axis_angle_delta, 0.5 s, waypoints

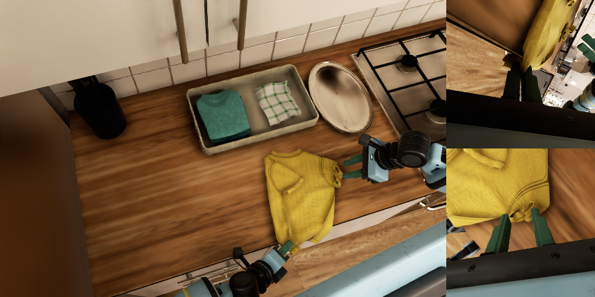R 578 -201 994, 22 41 -88, 88 -48 0, 31. L 431 35 922, 38 -79 -49, 22 -44 87, 5. Base. Camera 330 266 1944, 40 -13 -91, -29 -96 1

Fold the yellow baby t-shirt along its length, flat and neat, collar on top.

right position: -1.7 4.4 1.4; rotation: -0.86 0.50 -0.13 14.2; gripper: 3.1
left position: 0.0 0.0 0.1; rotation: 0.89 0.38 0.24 0.4; gripper: 0.2
base: 0.0 0.0 0.0
